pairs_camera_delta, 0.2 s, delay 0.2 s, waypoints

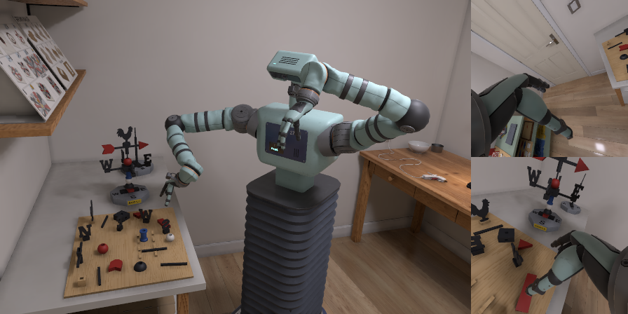R -298 176 1518, -45 89 10, -40 -30 87, 60, tips 12 -10 103, 13 88 104, 5 36 62. L 153 -43 1026, -4 94 35, 62 -25 75, 81, tips 13 10 103, 18 -89 104, 3 -90 105. Base. Camera 807, 4 -94 -34

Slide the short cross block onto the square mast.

R: position x=+3 y=+58 z=-10 rotation rx=+0.6 ry=-12.6 rz=-2.1 grip=+1 thumb thumb_x=+0 thumb_y=+1 thumb_z=+1 index index_x=+0 index_y=+2 index_z=+0 middle middle_x=+0 middle_y=+0 middle_z=+0 | L: position x=+0 y=+0 z=+0 rotation rx=-0.1 ry=+0.0 rz=+0.1 | base forward=+0 left=+1 turn_left=+0.0
